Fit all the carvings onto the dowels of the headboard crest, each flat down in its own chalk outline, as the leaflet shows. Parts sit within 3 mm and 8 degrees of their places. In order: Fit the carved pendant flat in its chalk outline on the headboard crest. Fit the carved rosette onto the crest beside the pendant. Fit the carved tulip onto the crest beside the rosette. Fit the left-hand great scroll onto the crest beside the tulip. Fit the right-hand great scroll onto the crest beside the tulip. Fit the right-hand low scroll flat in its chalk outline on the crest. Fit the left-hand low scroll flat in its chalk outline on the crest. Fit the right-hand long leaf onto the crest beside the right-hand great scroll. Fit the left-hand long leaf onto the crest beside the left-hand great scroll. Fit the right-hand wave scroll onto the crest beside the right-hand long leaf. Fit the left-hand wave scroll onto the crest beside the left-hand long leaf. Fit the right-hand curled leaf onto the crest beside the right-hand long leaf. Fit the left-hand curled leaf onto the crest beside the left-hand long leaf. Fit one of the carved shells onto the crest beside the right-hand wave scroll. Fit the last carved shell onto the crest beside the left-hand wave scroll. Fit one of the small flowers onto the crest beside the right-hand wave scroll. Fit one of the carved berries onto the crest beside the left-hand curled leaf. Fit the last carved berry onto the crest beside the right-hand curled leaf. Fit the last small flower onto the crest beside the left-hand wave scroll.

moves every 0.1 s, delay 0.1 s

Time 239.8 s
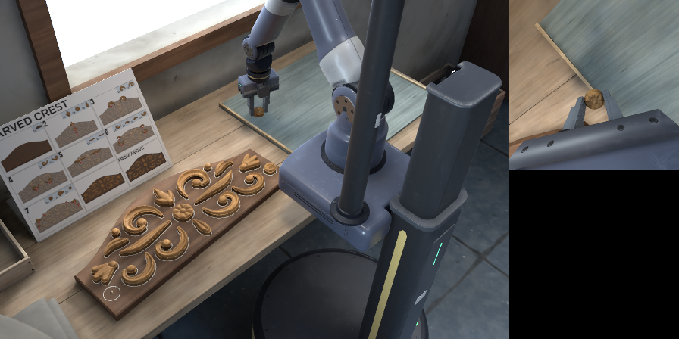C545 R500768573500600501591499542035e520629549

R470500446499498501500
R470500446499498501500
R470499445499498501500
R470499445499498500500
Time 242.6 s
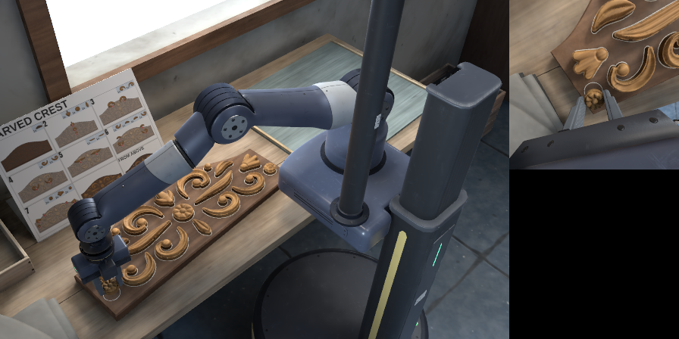C545 R422773426500600500581500559035e487674464

hold
hold
hold
R501499502
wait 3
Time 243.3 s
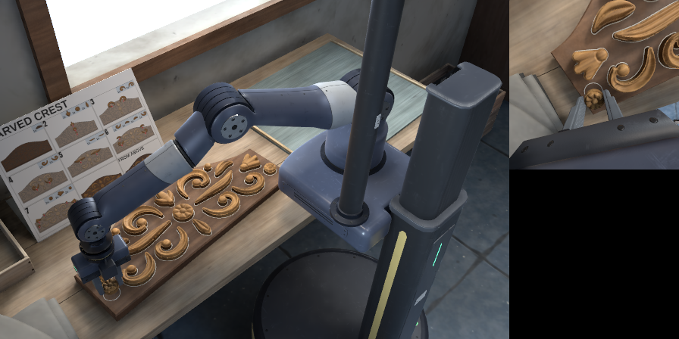C545 R422773426500600500581500559035e487674464

R500500501
R500503501
R500505501
R500505501
R500505501500499501500
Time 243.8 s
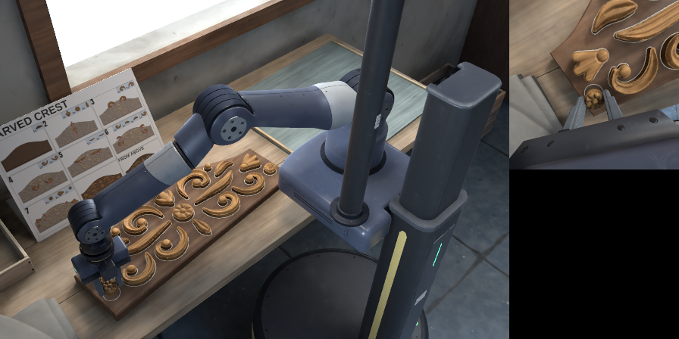C545 R421775426500600500581500559035e487676464

R500504501
R500504500
R500504500
R501505501
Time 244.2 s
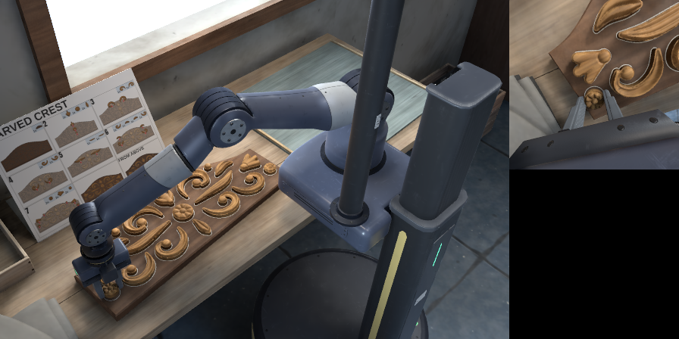C545 R421777426499600500580501560035e486677464

R501505501
R501505501
hold
hold
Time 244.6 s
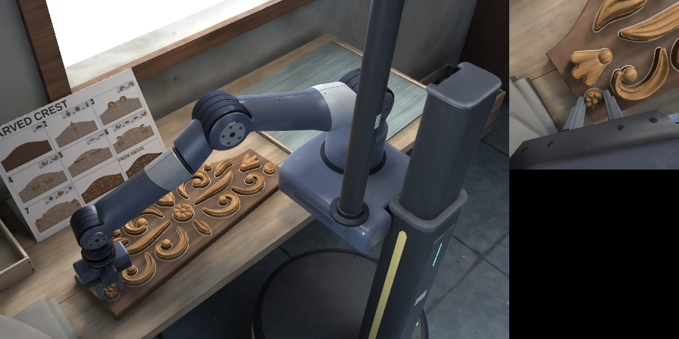C545 R421779426499600500580501560035e486678464

hold
R501500500500500500510
R501500500500500500505
hold
hold
